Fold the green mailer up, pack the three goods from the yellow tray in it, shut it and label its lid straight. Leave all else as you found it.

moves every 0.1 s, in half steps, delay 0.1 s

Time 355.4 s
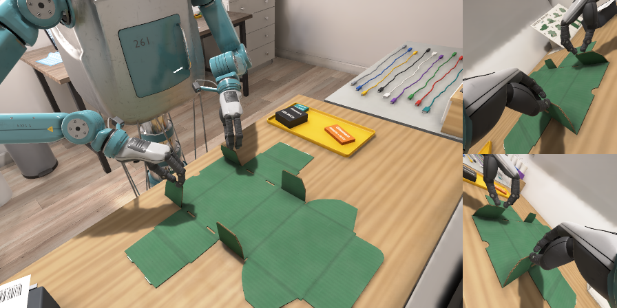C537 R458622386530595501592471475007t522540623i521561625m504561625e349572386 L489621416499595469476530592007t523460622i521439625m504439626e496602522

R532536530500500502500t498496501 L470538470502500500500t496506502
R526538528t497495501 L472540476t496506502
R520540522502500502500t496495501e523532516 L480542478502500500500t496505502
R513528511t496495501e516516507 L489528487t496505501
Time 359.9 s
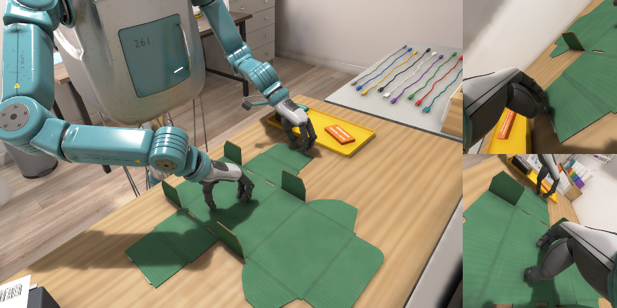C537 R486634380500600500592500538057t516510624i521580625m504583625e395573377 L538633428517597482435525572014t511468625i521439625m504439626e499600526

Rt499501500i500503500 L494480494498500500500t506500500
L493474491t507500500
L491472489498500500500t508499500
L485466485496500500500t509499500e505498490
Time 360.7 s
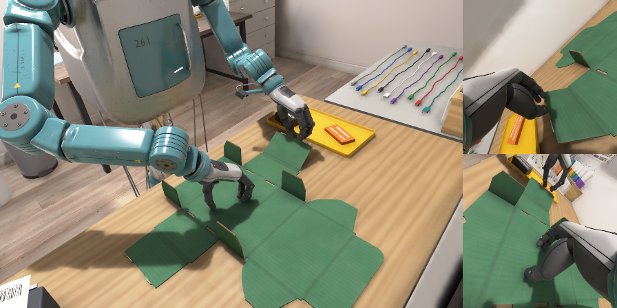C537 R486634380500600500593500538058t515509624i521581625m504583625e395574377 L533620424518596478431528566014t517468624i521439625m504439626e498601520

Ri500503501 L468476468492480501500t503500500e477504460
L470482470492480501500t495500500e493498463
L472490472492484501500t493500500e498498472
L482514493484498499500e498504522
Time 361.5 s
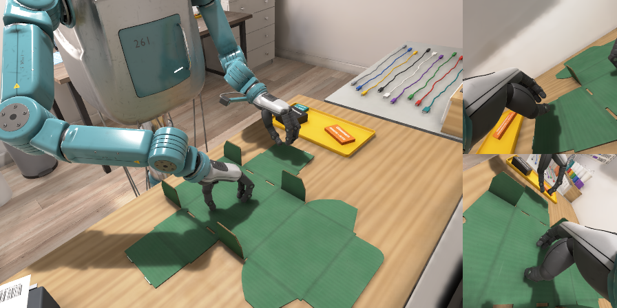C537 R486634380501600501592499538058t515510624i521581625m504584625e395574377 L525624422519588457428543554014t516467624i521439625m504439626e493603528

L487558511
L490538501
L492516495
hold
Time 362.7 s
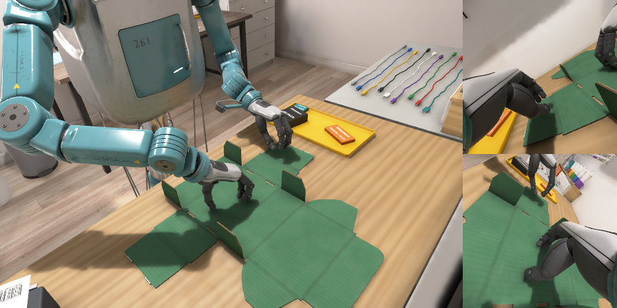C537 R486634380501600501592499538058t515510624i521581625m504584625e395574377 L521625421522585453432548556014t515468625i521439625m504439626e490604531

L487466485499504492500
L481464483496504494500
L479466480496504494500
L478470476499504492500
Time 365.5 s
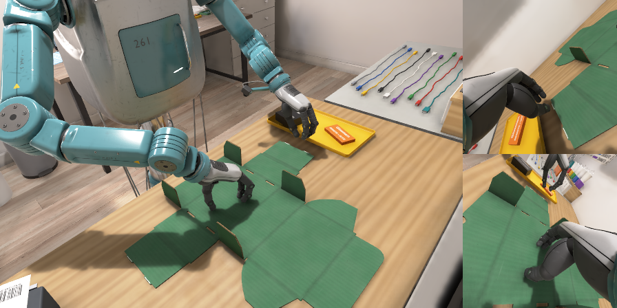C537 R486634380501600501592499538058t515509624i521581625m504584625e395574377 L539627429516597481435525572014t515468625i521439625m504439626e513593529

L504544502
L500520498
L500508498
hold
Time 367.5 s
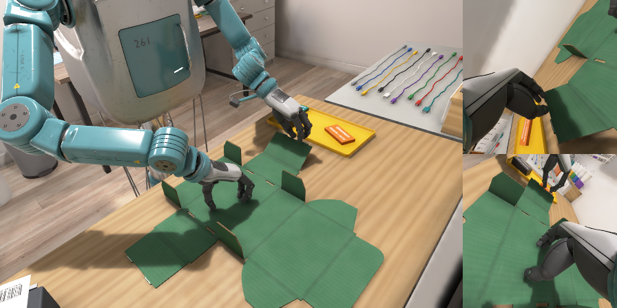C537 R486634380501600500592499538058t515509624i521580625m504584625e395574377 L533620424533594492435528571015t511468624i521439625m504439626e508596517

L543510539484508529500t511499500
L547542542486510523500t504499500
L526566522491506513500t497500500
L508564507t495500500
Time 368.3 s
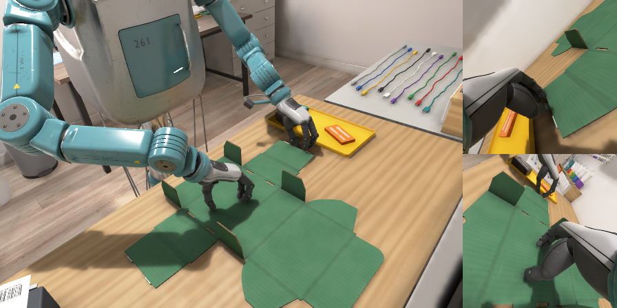C537 R486634380501600501592499538058t515510624i521581625m504584625e395574377 L539633429517597482434525571014t514467624i521439625m504439626e509596528

L480496478
L483478483498502500500e503498488
L481456483496500500500t508500501e507496488
L476450478494496500500t511500501
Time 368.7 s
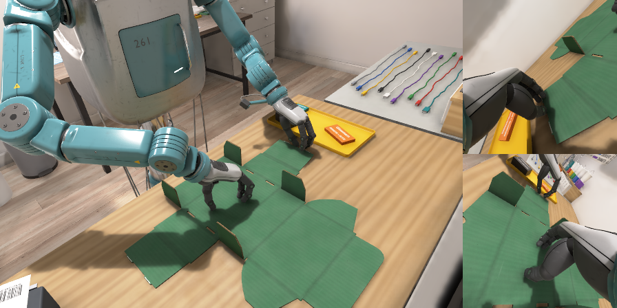C537 R486634380501600500592499538058t515509624i521580625m504584625e395574377 L536628427518597481435526571015t507468623i521439625m504439626e509596526

L468454472492490501500t513500501
L464458465490484503500t516500501
L470460468490478503500t504499500
L468470468490476503500t497499500
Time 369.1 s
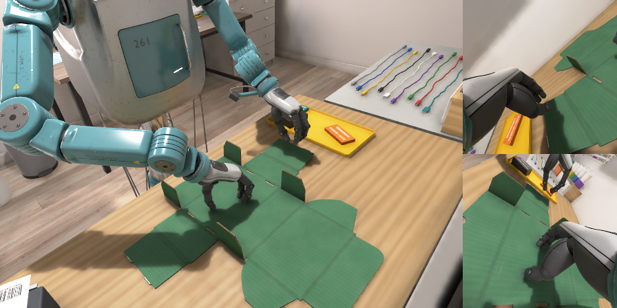C537 R486634380501600501592499538058t515510624i521581626m504584625e395574377 L530619420519595477427529562015t520468624i521439625m504439626e504598518

L466478467492478501500
L478488478496486500500t497500500
hold
hold
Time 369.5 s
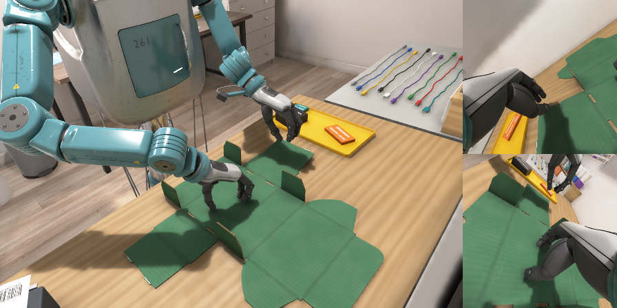C537 R486634380501600501592499538058t515510624i521581625m504584625e395574377 L525615416521595475421531553014t516468624i521439625m504439626e498600511

hold
L503520512488508499500
L502538526476516496500
L499550534472518496500e503504596
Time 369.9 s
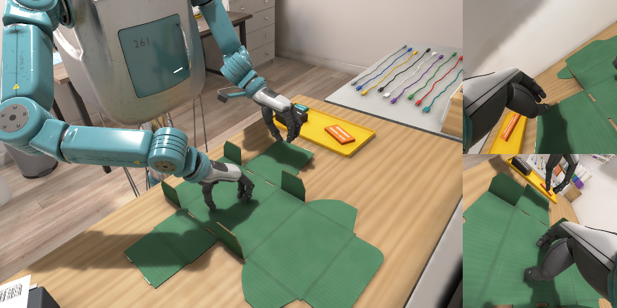C537 R486634380501600501592499538058t516509624i521581625m504584625e395574377 L525619419521592467424537554014t515468624i521439625m504439626e498601520

L496554530476516496500
L491560519486510499500
L487558511
L490538501
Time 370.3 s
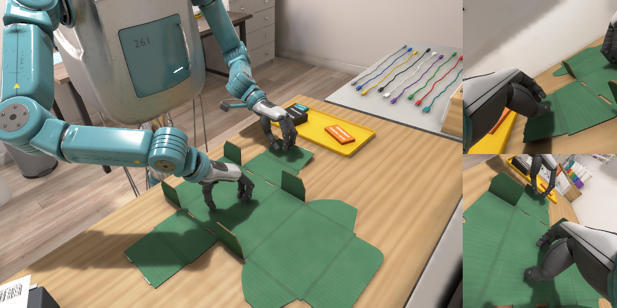C537 R486634380501600501592499538058t515509624i521581625m504584625e395574377 L523631423519587455429544555014t515468624i521439625m504439626e496602532

L492516495
hold
L498502498500500500500
L500494498500500498500t500503501
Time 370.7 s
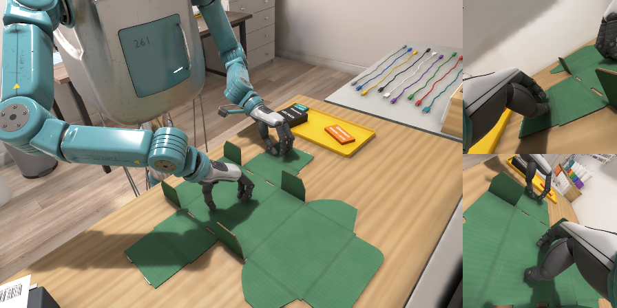C537 R486634380501600501592499538058t515509624i521581625m504584625e395574377 L522632423519587454429544555012t515466624i521439625m504439626e494602531

L498484496498502496500
L498478494498502496500
L496478496500502496500t501500500
L496478496500502496500t500499500
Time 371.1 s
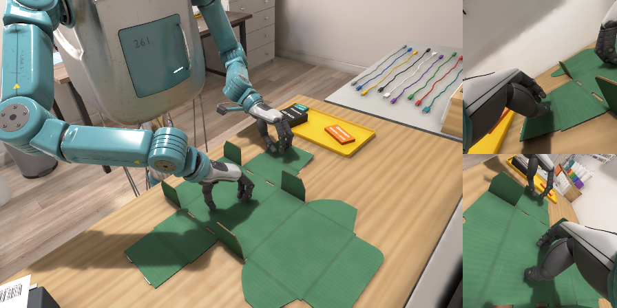C537 R486634380501600501592499538058t515509624i521581625m504584625e395574377 L521628422521586454431547555015t515468625i521439625m504439626e494602531

L494476494498502496500
L491472489498502494500e507498492
L485466485498504494500
L483464481497504492500
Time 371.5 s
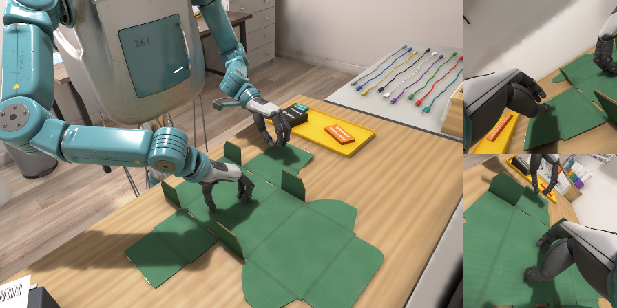C537 R486634380501600501592499538058t515509624i521581625m504584625e395574377 L519622420524585452434550556014t515467625i521439625m504439626e495602530

L480468478497504492500
L476470476499504492500
L474474474498504494500
L474478472498510494500
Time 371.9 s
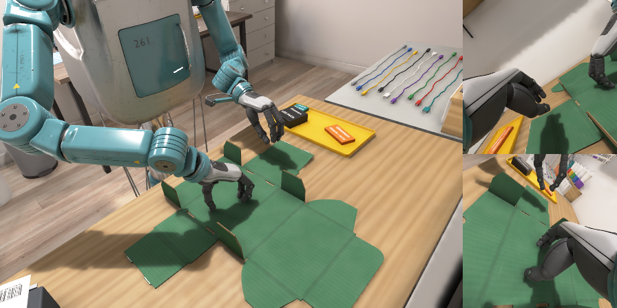C537 R486634380501600501592499538058t515509624i521581625m504584625e395574377 L514615415527582450439555557014t515467625i521439625m504439626e493603525

L472482472500518494500
L472486470502524496500
L472490468504526496500
L472496468504524496500e532488480
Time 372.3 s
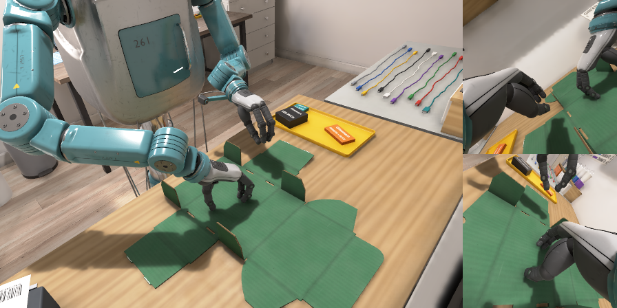C537 R486634380501600501592499538058t515509624i521581625m504584625e395574377 L508611409522582447451556567014t515467625i521439625m504439626e497601521

L470500470502522496500e526488480
L470504470502514498500
L470506470500506500500
L482506479
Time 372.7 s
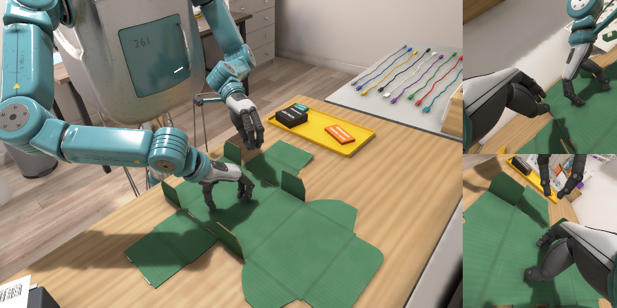C537 R486634380501600501592499538058t515509624i521581625m504584625e395574377 L501612403518582446459556572014t515467625i521439625m504439626e499600516

hold
hold
hold
hold
L534496527504496502500
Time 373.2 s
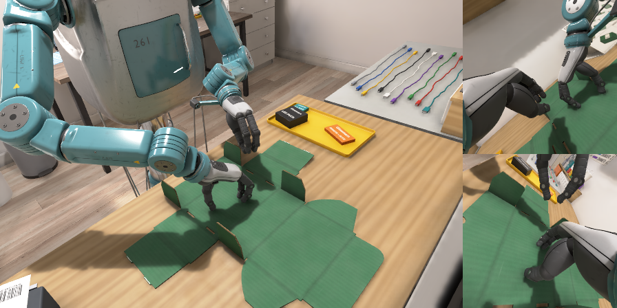C537 R486634380501600501592499538058t515509624i521581625m504584625e395574377 L500612402518582446459556572014t515467625i521439625m504439626e498600515

L570492555510494503500
L587502565516488505500e557476546
L590516559521484508500
L588524555525482510500
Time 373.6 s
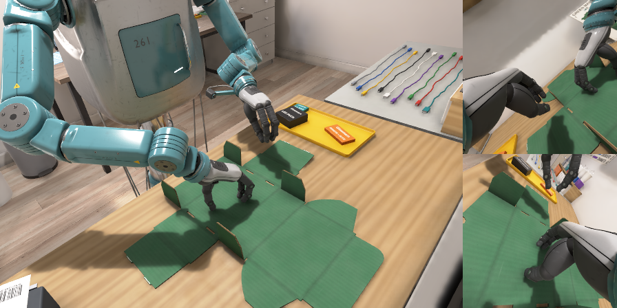C537 R486634380501600501592499538058t515509624i521581625m504584625e395574377 L517613414519588456451547574014t515467625i521439625m504439626e508596524

L588526555527480510500
L590526555525480508500
L585534550523482508500
L562560535520486507500e515488511
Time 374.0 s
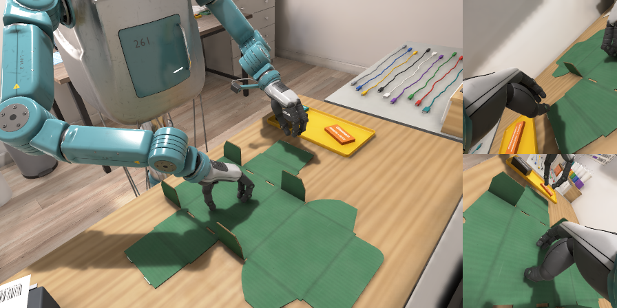C537 R486634380501600501592499538058t515509624i521581625m504584625e395574377 L535619427517595476439530573014t515467625i521439625m504439626e515592529

L537580519512490505500e498502504
L518570507
L504546502502498500500
L500522500
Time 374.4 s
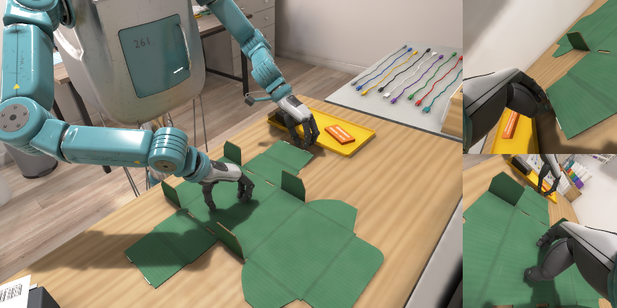C537 R486634380501600501592499538058t515509624i521581625m504584625e395574377 L540632430516597482435524572014t515467625i521439625m504439626e514592529

hold
Lt500501500
hold
L498504496502500498500
L495504492509500491500
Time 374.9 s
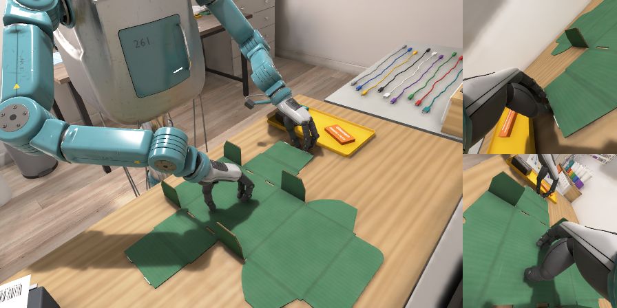C537 R486634380501600501592499538058t515509624i521581625m504584625e395574377 L540633430516597482435524572014t515467624i521438625m504439626e513593529

L487504487515500485500t501501500
L483504485519500481500i501501500
L485504485519500481500t502502500
L489502487513500489500
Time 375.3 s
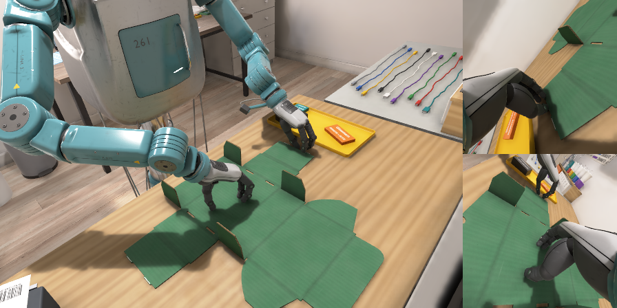C537 R486634380501600501592499538058t515509624i521581625m504584625e395574377 L538633428527596493437523574013t513467624i521439625m504439626e511594522

L494500494504500496500t504502500
L494490496t506502501i499499500
L494480494498500498500t506502501
L493474491t507502501
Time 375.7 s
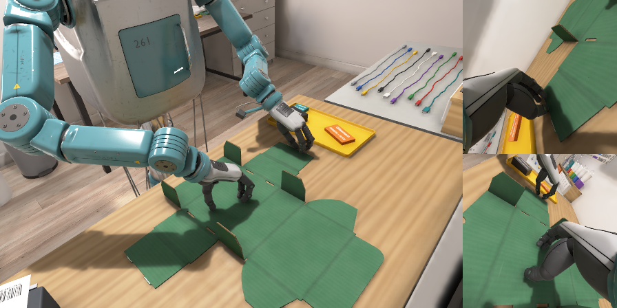C537 R486634380501600501592499538058t515509624i521581625m504584625e395574377 L537632428531595497438523575014t512468624i521439625m504439626e511594521

L491472489498502500500t508501501
L487466485496500500500
L481462481494498500500t509500500
L474462476492492501500t510500500e492502475
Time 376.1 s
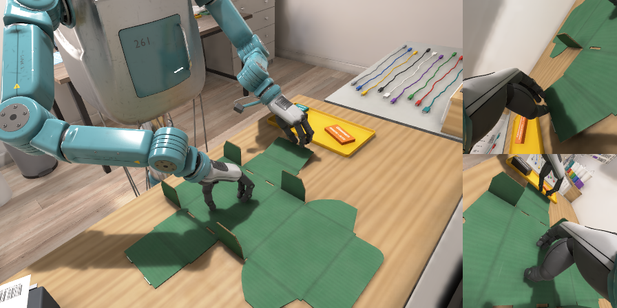C537 R486634380501600500592499538058t515509624i521580625m504584625e395574377 L536626426533594495438525575016t511469625i521438625m504439626e511594519

L476468478488488505500t512499500e490504477
L508484507485498517500t513499500
L541508537484508527500t514499500
L545542539486510523500t511499500
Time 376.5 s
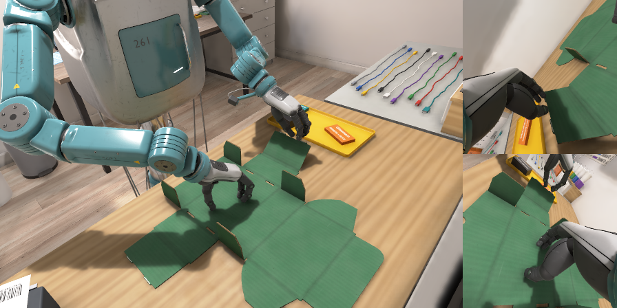C537 R486634380501600501592499538058t515510624i521581626m504584625e395574377 L535620426526596488435526571015t518469624i521438625m504439626e513593524

L528566522491506513500t497499500
L510562507t493500500
L502542500498500502500t492500500
L493520491
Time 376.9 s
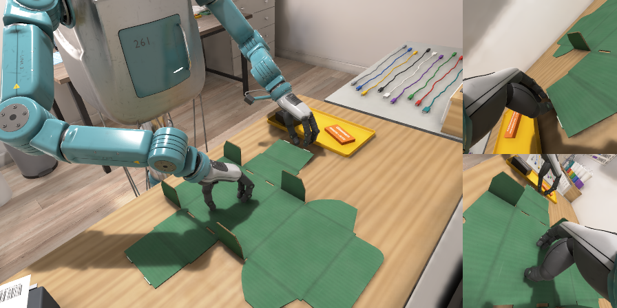C537 R486634380501600501592499538058t515510624i521581626m504584625e395574377 L540632430517597482435524572014t518468624i521438625m504439626e512593530

L487508485
L483502481
L481496481
L481478483t505500501
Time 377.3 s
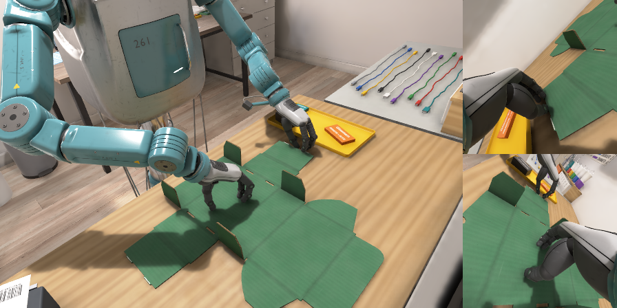C537 R486634380501600500592499538058t515509624i521581625m504584625e395574377 L537633428517597482435525572014t511468624i521438625m504439626e510595527

L481456483496500500500t507500501e505496486
L478448476494496500500t511500501e499500480
L470452472492490501500t514500501e488508471
L464458465490482503500t516499501
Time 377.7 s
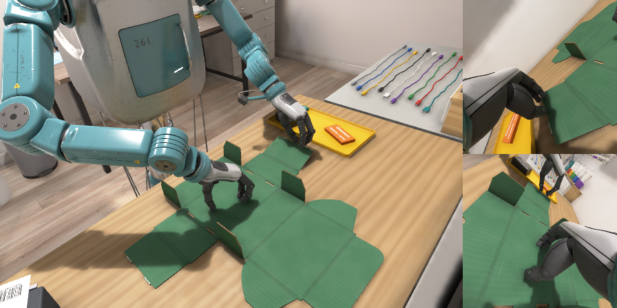C537 R486634380501600500592499538059t515509624i521580625m504584625e395574377 L534624425518596480434527570015t508468624i521438625m504439626e510595523

L470462468490476501500t504499500
L468468468490476501500t497500500
L468478470492480501500
L480490478496488500500t497500500
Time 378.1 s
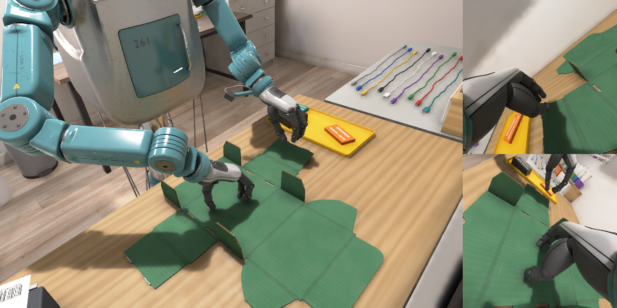C537 R486634380501600501592499538058t515509624i521581625m504584625e395574377 L527617418520595476423530556014t517468625i521438625m504439626e502598513

L493498491
L500500498500498500500
hold
hold
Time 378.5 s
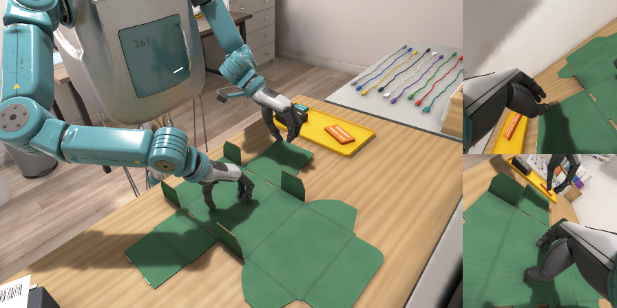C537 R486634380501600501592499538058t515509624i521581625m504584625e395574377 L525616416521595476421531553014t516468625i521438625m504439626e501599511

L503520512488508499500
L502538526476516496500
L499550534472518496500
L496554530476516496500e496500582
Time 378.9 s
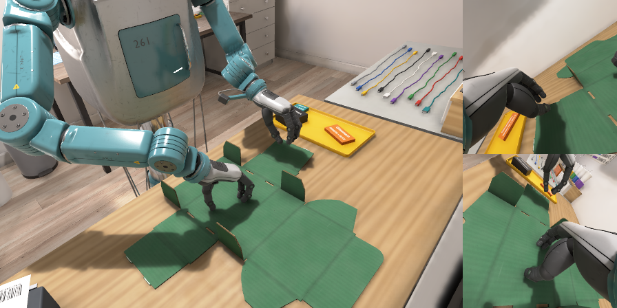C537 R486634380501600500592499538058t515509624i521581625m504584625e395574377 L525621419521591464425538554014t516468625i521438625m504439626e501600525

L490558521486510499500e488502553
L487558511e480506525
L490538501
L492516495500500500500
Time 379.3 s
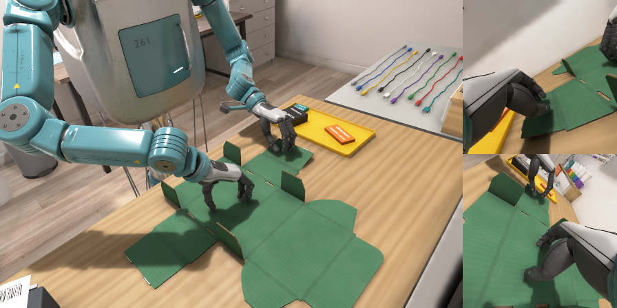C537 R486634380501600501592499538058t515509624i521581625m504584625e395574377 L523632423519587455429544555013t515467624i521438625m504439626e498601532

L496508496
L498504496t500503500
L500496496500500498500t501504501
L498486496500502496500t501505501
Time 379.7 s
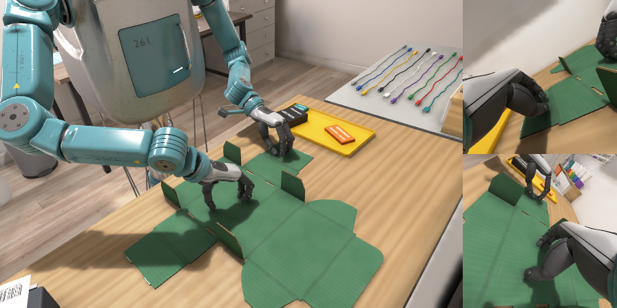C537 R486634380501600501592499538058t515509624i521581625m504584625e395574377 L522632422519587455429544555012t514465624i521438625m504439626e497601531

L498478496498502496500t501504501
L498476496498502496500t500501500
L496478496498502496500t500499500
L494478494500502496500
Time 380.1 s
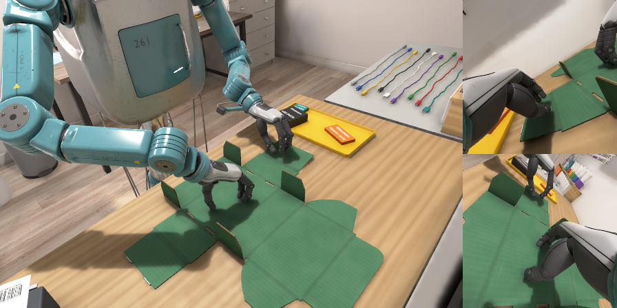C537 R486634380501600501592499538058t515509624i521581625m504584625e395574377 L521628422521586454431547556016t515469625i521438625m504439626e498601531

L491472489498502494500
L485466485499504492500
L481464481499504492500
L480466478496504494500e501502480
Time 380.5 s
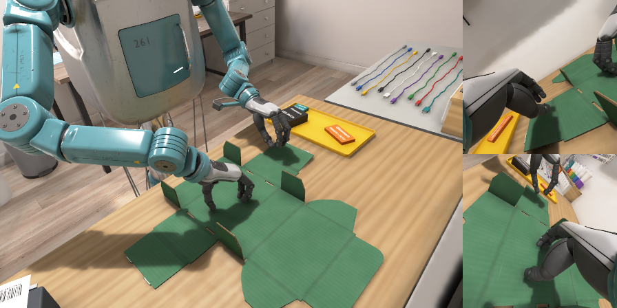C537 R486634380501600501592499538058t515509624i521581625m504584625e395574377 L519621420524584452435551557015t515468625i521438625m504439626e497601529

L476470476496504494500e500502478
L476474474499504492500
L474478472499510492500
L472484472500518494500
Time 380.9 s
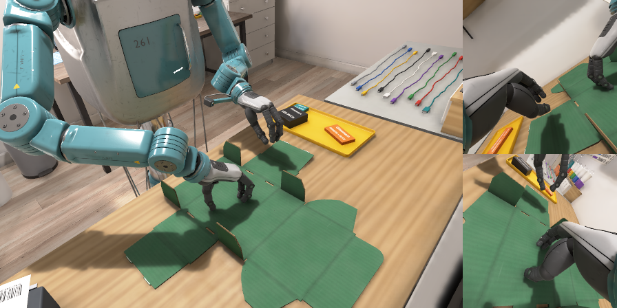C537 R486634380501600501592499538058t515509624i521581626m504584625e395574377 L513614414528582450440555558015t515468625i521438625m504439626e497602524

L470486470502524496500
L472490468504526496500
L472496468504526496500
L470500468502522496500
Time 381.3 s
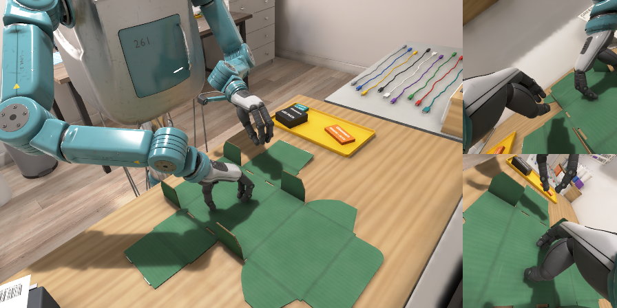C537 R486634380501600501592499538058t515509624i521581625m504584625e395574377 L507612408522582447453556568015t515468625i521438625m504439626e501600520

L468504468502514498500
L472506470e492500471
L481506481e493500481
hold
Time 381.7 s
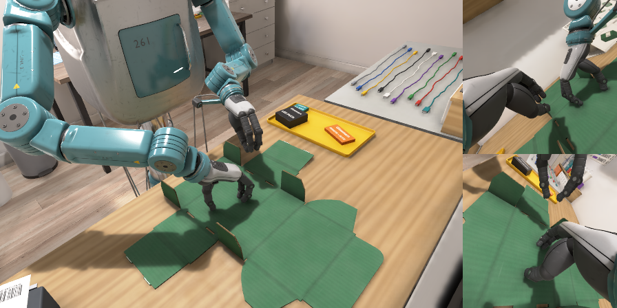C537 R486634380501600501592499538058t515509624i521581625m504584625e395574377 L500612402518583447460556572015t515468625i521438625m504439626e501599515

hold
hold
hold
L536496527504498502500
L570492555508494505500
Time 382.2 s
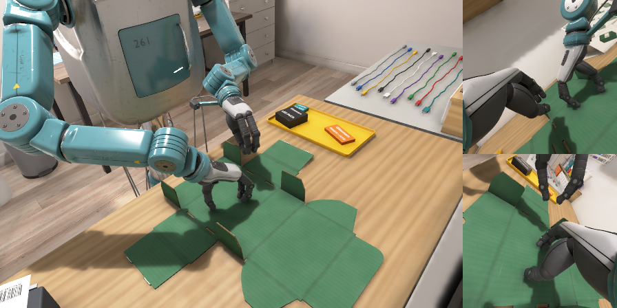C537 R486634380501600501592499538058t515509624i521581626m504584625e395574377 L500612402518583447459556573015t515468625i521438625m504439626e502599517

L587500565516488505500
L588514559521482508500e548474534
L588522553525480510500
L588526553525480510500
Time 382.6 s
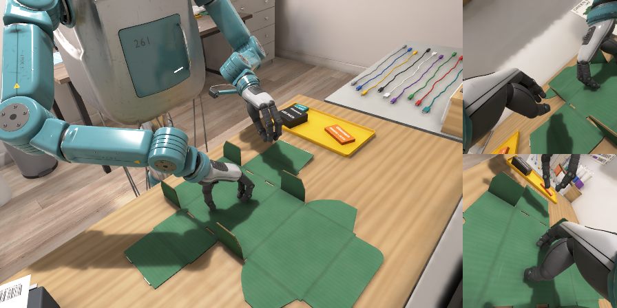C537 R486634380501600501592499538058t515509624i521581626m504584625e395574377 L519614416519589459450544574015t515468625i521438625m504439626e512593525

L590526555525480510500
L584534552525482508500
L562558535518486505500
L537578519512492503500e496504506
